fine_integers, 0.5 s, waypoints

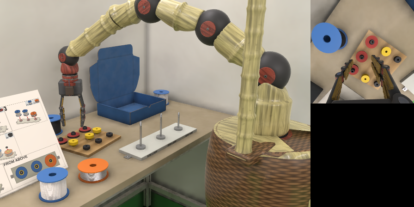R 739 315 82, 0 0 -100, -57 -82 0, 63. Base. Camera -512 947 596, 72 -63 -30, -66 -76 1
73924,31477,8192,29977,-9389,-48,6283,0,0,0

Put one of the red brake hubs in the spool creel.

74250,31506,3366,30272,-8537,-185,6286,-18,18,1
